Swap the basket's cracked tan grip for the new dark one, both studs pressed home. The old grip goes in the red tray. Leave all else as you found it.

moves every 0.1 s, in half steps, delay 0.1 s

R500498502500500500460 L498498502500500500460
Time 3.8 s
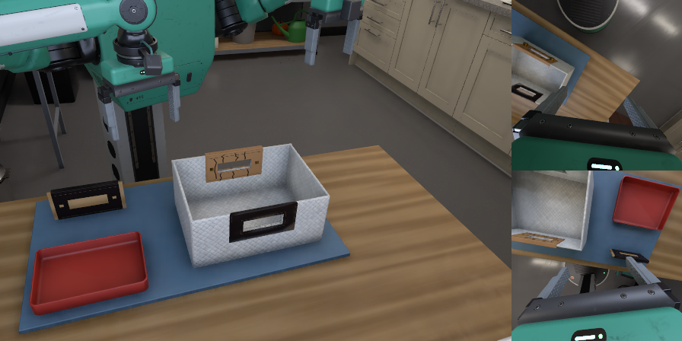C536 R454595414500600500422500437110e366553388 L544574460500600500577500564110e570532548

R508504508500502500460 L495504490500494502460
R519512519498508500460 L486516469502484508460
R536524532498514498460 L475530443505472514472
R552534545498520498500 L466542420507464520500
R561540551498524498500e580488496 L461546408507458522500e482518411
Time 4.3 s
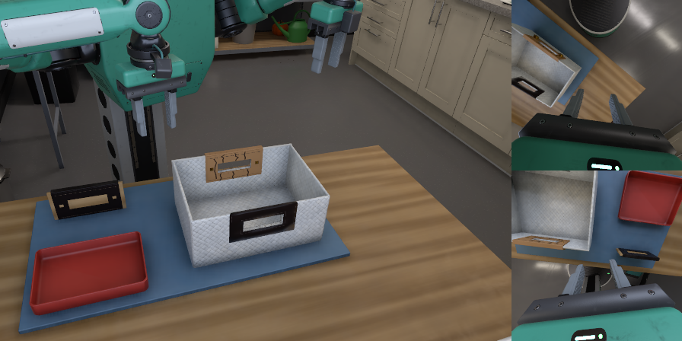C536 R461599420500600499417500445036e375552387 L540579448490599503564504577050e568534536

R565540555496526498500 L459548404505454524500e478522411
R565538557496526498500 L457544404505454524500e478530413
R561538555496524496500 L457546404505454524500e478538415
R552532545498520496500 L457546402505454524500e476542419
R534522532500514498500 L457546400505454524500e472546420
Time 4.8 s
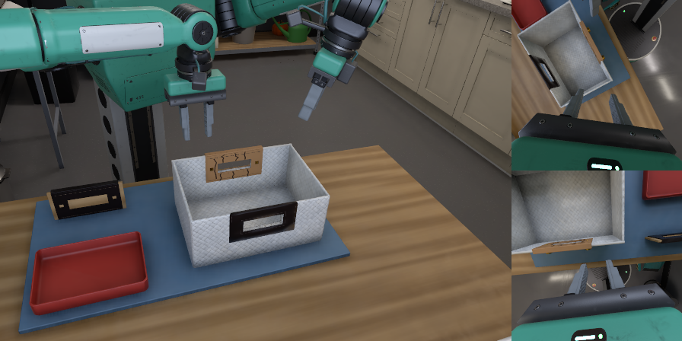C536 R478610433501600496407500465036e398549388 L529592422467595500525509596050e562542513

R519510519500508498500 L457544400505454524500e470550422
L457544400505454524500e466552424
R500500504 L459544400505454524500e462554426
R498500502500500500500 L461544402505456522500e457554430
R500498502 L468536416503462520500
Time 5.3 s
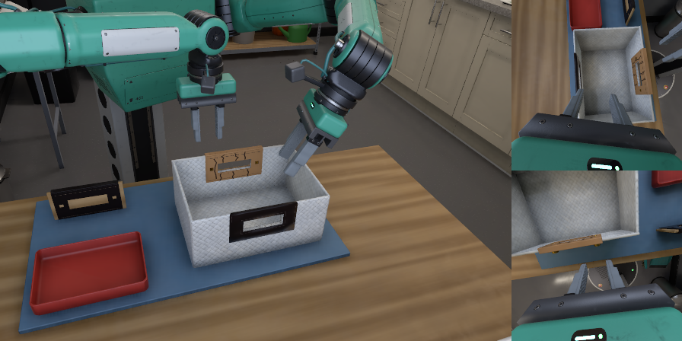C536 R480612435502600495405500468036e402549388 L519605395450586488482503598050e553554494

L477526439503472514500
L488512465502482508500
L493502488
L498498500
L500498502498500500500
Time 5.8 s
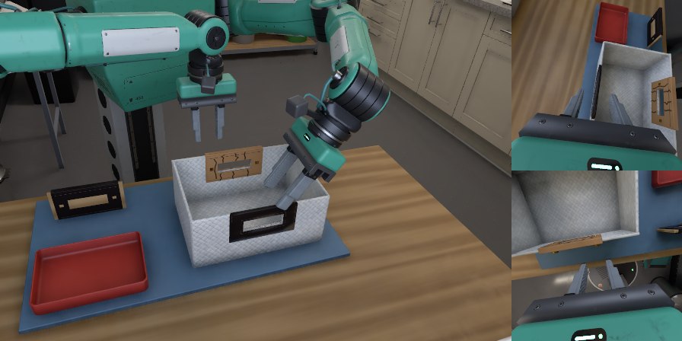C536 R480612435502600495405500468036e402549388 L515609386446582482468499595050e548559488

hold
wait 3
L500498504
R500498504 L500498506
L500496506
R498498504
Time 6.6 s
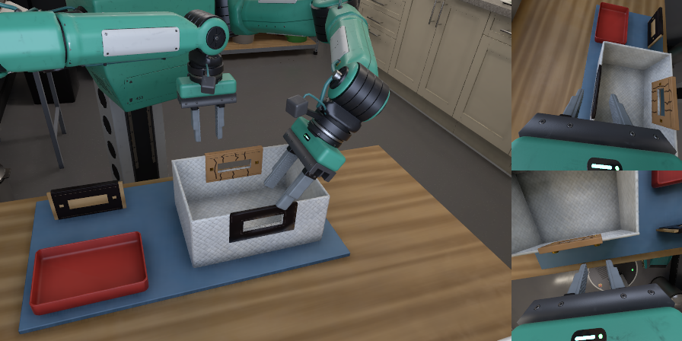C536 R480612435502600496405500468036e402549388 L515609386446582482468500595050e549559489

R498498504
L498498504
hold
R500506498 L494506502
R500522492 L484520497
R499536486 L472534495
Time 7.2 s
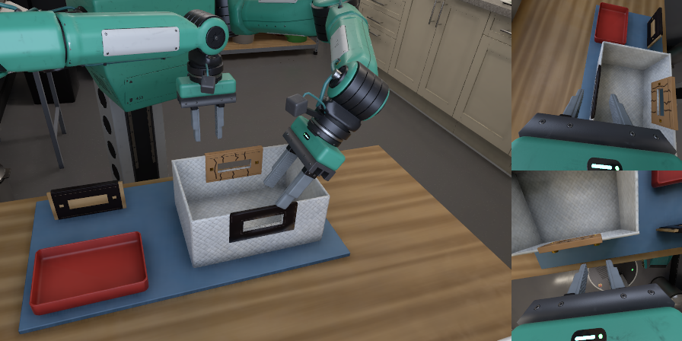C536 R480613435502600495405500468036e402550388 L515609386446582482468500595050e549560488

R499542482 L466542494
R499540484 L468540494
R499536486 L472534497
R500526492 L482522497
R500510498 L492510500
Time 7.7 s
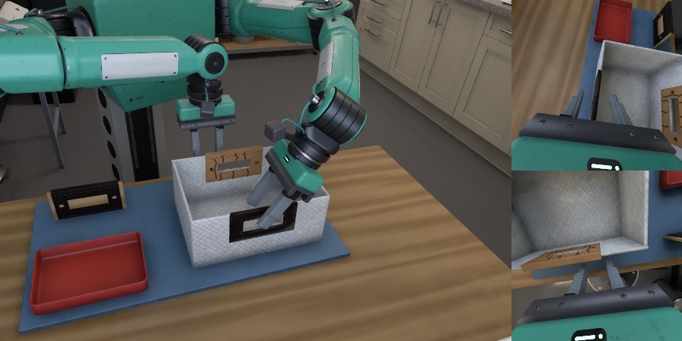C536 R480623430502600496405500468036e401557386 L507620384446582482468500595050e547565485

R500502502 L498500502
hold
hold
L500498504500498502460
L500498504500498502460
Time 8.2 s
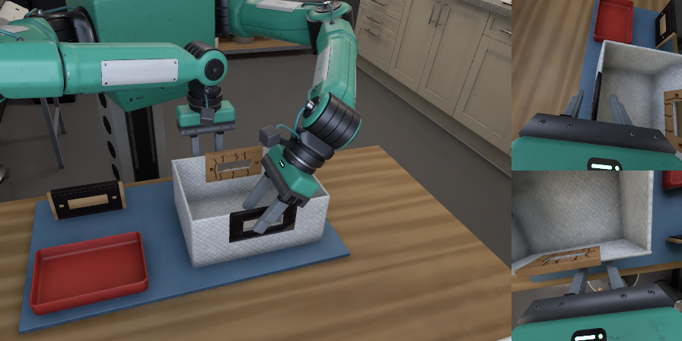C536 R480624430502600496405500468036e401557386 L506621383446582482468500595050e546565485

L500498504500500500460
hold
hold
L500498502500500500461
hold
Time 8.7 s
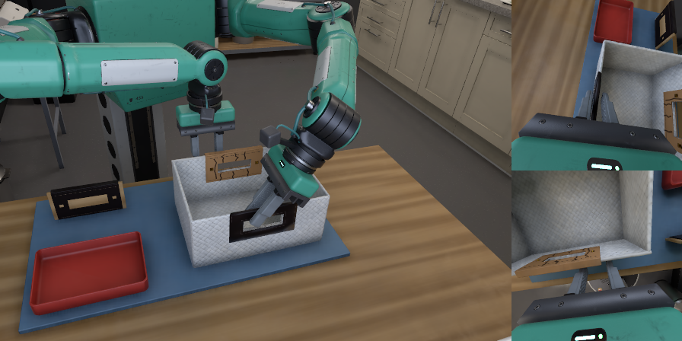C536 R480624430502600496405500468036e401557386 L506621383446582482468500595010e547565485

R500498502
hold
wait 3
R504498496
R506498490
R504498492
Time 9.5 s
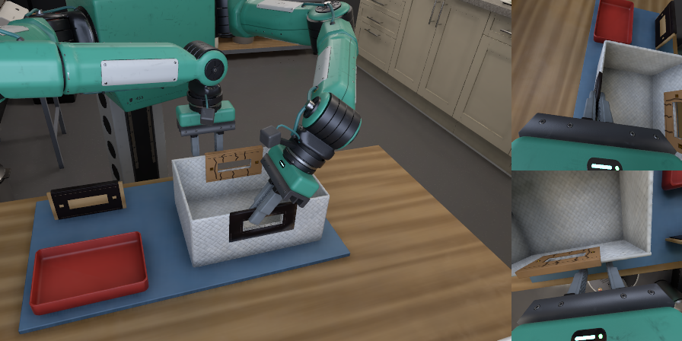C536 R481624429502600496405500468036e401557386 L506621383446582482468500595005e547565485

hold
hold
R500498502498500500464
hold
hold
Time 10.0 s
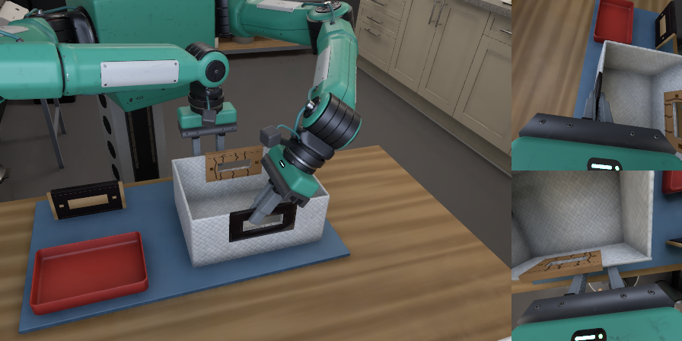C536 R481624428502600495405500468023e401557386 L506621383446582482468500595005e547565485

hold
R500500504
R495500514
R491500526
R488500537
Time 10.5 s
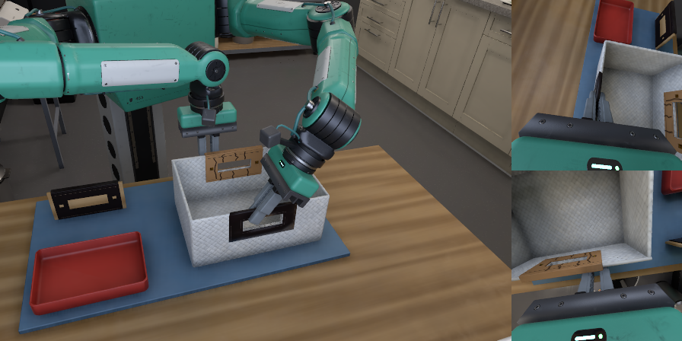C536 R481624429502600494405500469011e401557386 L506621384446582482468499595005e547565485

R486500545
R488500539e512494503
R488508537e510496501
R491534528e514516499
R495562512e514536495
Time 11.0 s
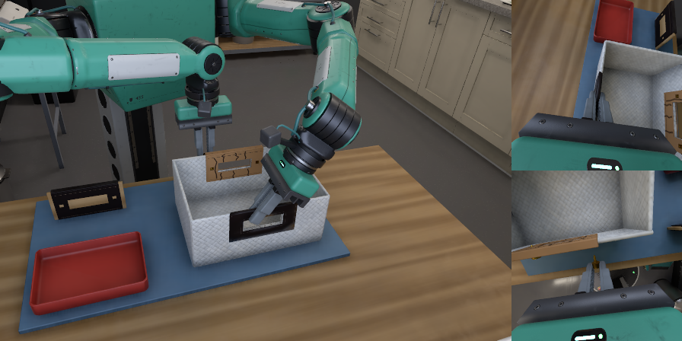C536 R478626438502600495405500468011e405557387 L506621383446582482468500595005e546565485

R500572504e510542491
R500568502e512538495
R500548502
R500526502
R500508502
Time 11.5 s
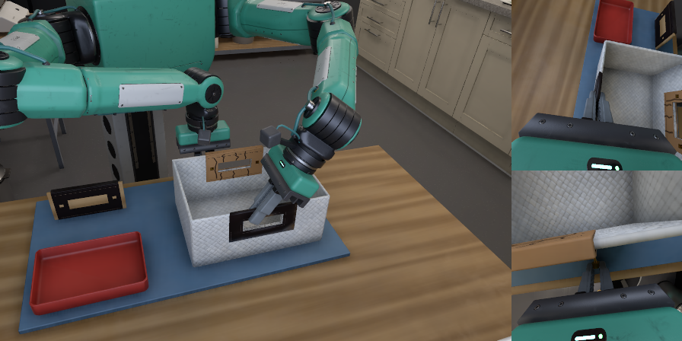C536 R478642439502600495405500468011e408565386 L506621383446582482468500595005e546565485

hold
hold
R500500502500500500525
hold
hold
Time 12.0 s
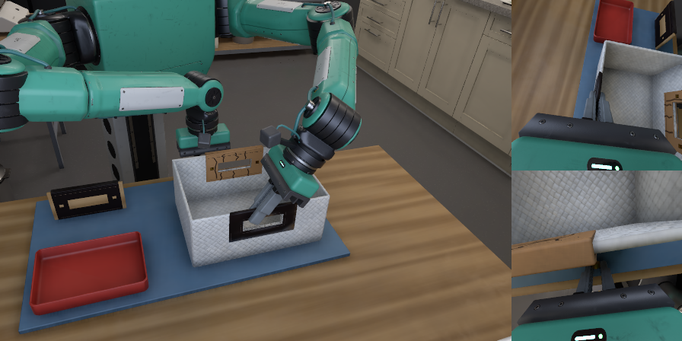C536 R478643439502600495405500468026e408565386 L506621383446582482468500595005e546565485

hold
R500486502
R500466504
R518450507
R547442512
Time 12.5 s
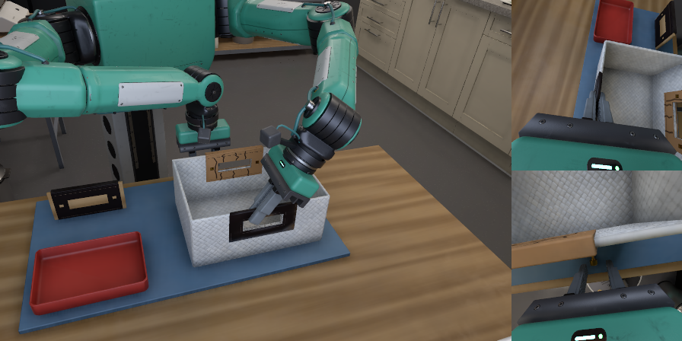C536 R479637439502600495405500468036e408562386 L506621383446582482468500595005e547565485

R575446518
R589454523
R587464516e571486528
R574470502e553490523
R553478489e529494514
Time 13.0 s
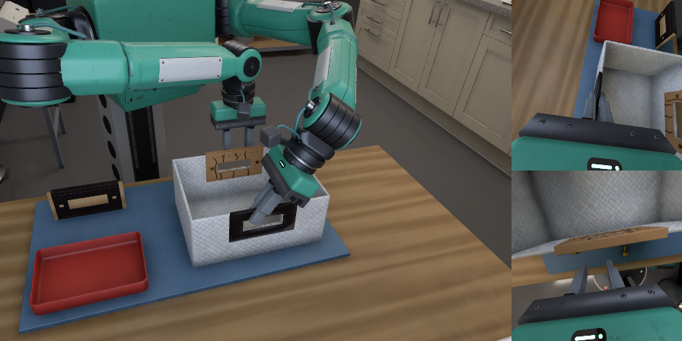C536 R498627443501600495405500468036e422558392 L506621383446582482468500595005e546565485

R531486478
R513492479
R505496488
hold
hold
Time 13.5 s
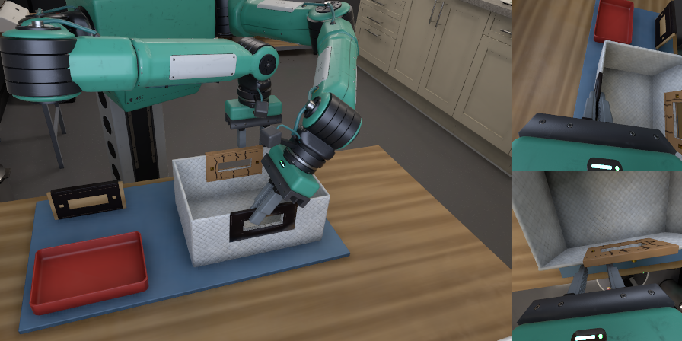C536 R504624438502600495405500468036e426557393 L506621383446582482468500595005e547565485

hold
hold
R502498494
R505498488500502500500
R505500490
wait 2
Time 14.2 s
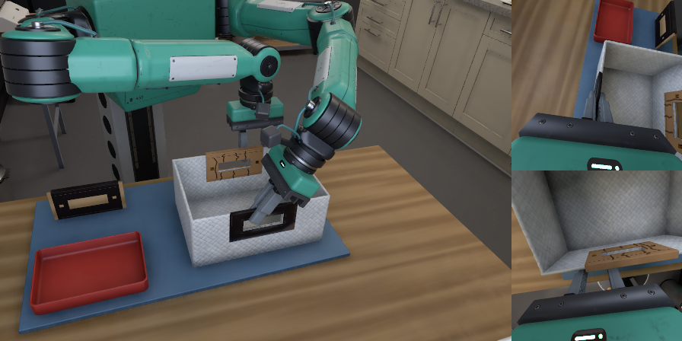C536 R505624436502600495405500469036e426557393 L506621383446582482468500595005e547565485

R500498502500500500464
hold
hold
hold
R498498506
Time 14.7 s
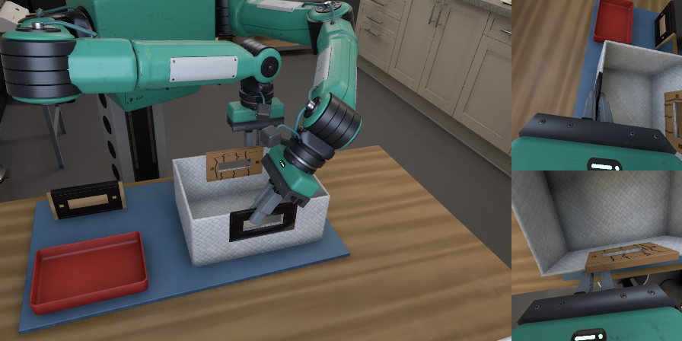C536 R505624436502600495405500469012e426557393 L506621383446582482468500595005e547565485

R495498516
R491498528
R488498537
R488498533
R488500535
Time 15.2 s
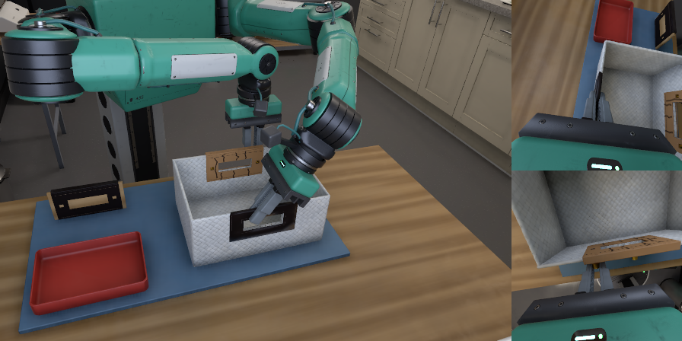C536 R504624440502600495405500469011e427557394 L506621383446582482468499595005e547565485

R488508537
R491536526
R495562512e514534499
R498572504e510534497
R500566502
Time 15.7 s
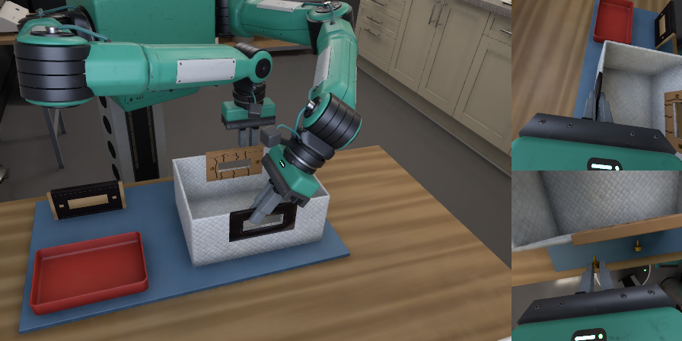C536 R502634447501600495405500469011e430561394 L506621383446582482468500595005e546565485

R500548502
R500526502
R498508502
R498502502
hold
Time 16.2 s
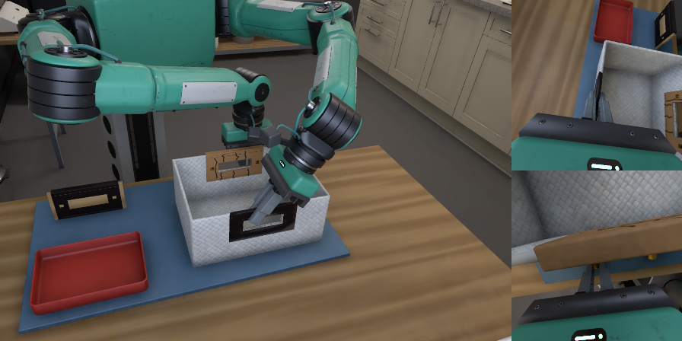C536 R502643447502600495405500469011e431565394 L506621383446582482468500595005e546565485

hold
R500498502500500500525
hold
hold
hold
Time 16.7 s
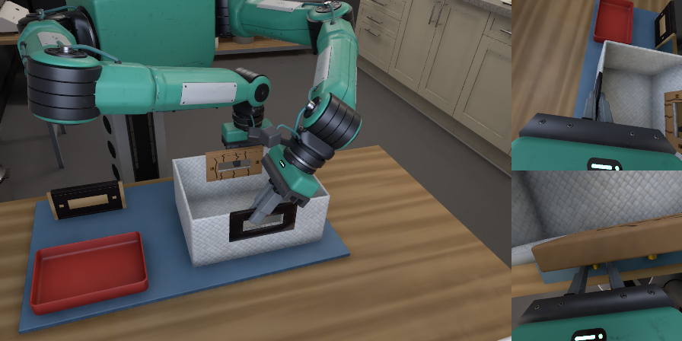C536 R502643447502600495405500469036e431565394 L506621383446582482468500595005e546565485

R498494502
R498474502
R498450500500502500500
R496432498500518498500
R492426496502536498500
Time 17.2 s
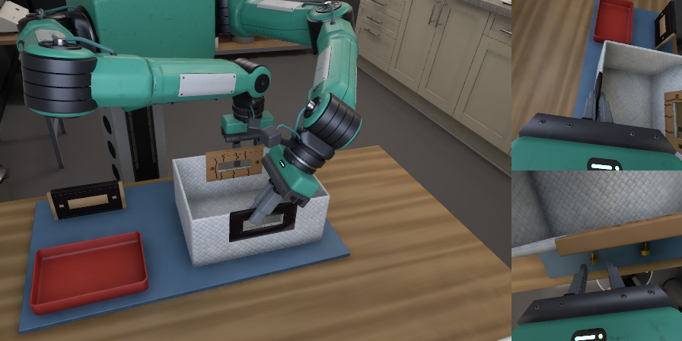C536 R501634447502600495403501474036e429561394 L506621383446582482468500595005e546565485

R488432493502556500500
R484442493502568500500e480462501
R484446491502572500500e476460501
R485446489502574498500e474462501
R485448489502574498500e474468501
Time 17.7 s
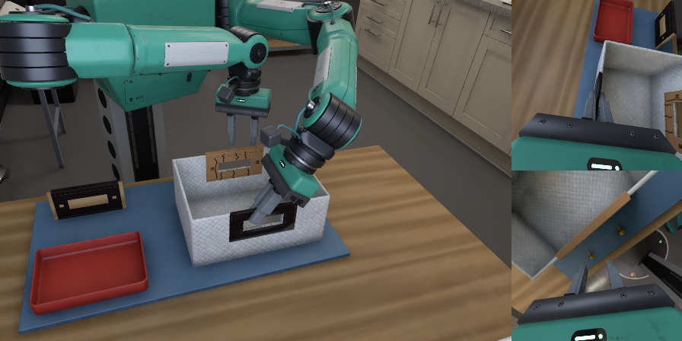C536 R498618444500600497406501533036e423550394 L506621383446582482468500595005e547565485

R487452485504574498500e472470501
R487460471504574500500
R490468457502574500500
R493480444502574500500
R497492440502568498500
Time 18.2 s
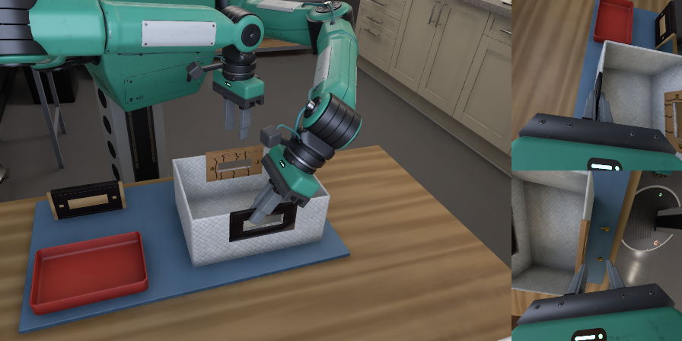C536 R495609435500600499448500585036e414544393 L506621383446582482468500595005e547565485

R498518454502546498500
R497542474500522500500
R498550492500508500500e506520494
R500544500
R500526504498500500500
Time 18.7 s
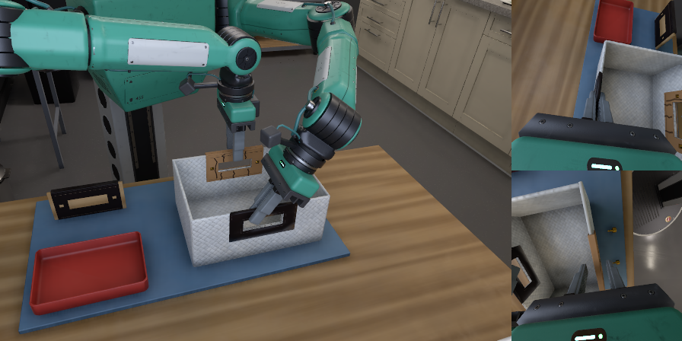C536 R495618428501600501469499595036e411547391 L506621383446582482468500595005e547565485

hold
hold
R500498502
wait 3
R500498504
R498498506500500500464
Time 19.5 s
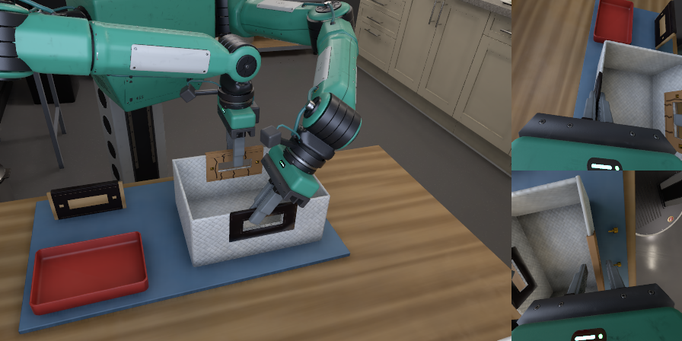C536 R495620428500600500469500595036e412548391 L506621383446582482468500595005e547565485

hold
hold
R500498502
R500494502
R500474502
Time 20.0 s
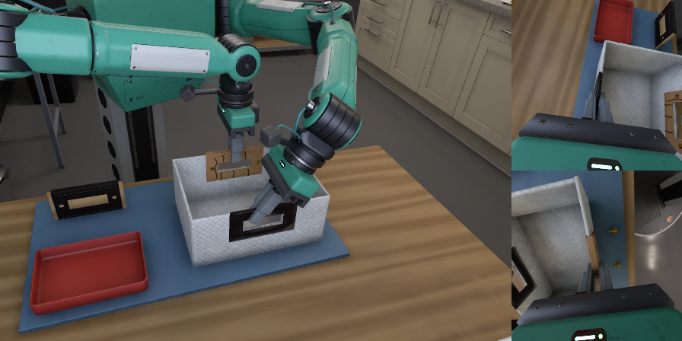C536 R495619428500600500469500595010e412548391 L506621383446582482468500595005e547565485

R500452502
R500430502
R496416500
R483420485494500498500
R466438466488500495500
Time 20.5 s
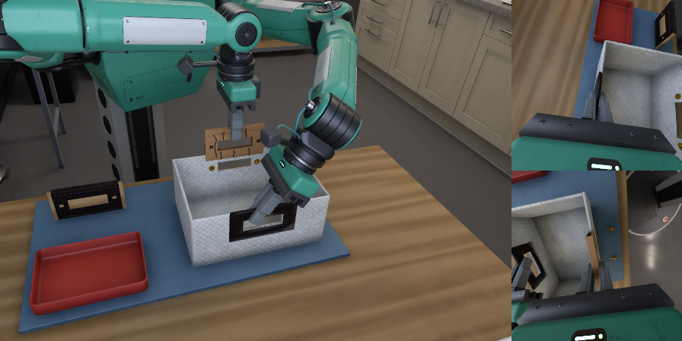C536 R494604428501600500469501595010e410542393 L506621383446582482468500595005e547565485

R443466443480500495500e428478496
R428488426474500493500e410488493
R420498420472500491500
R418498418470500490500
R418498420470500492500
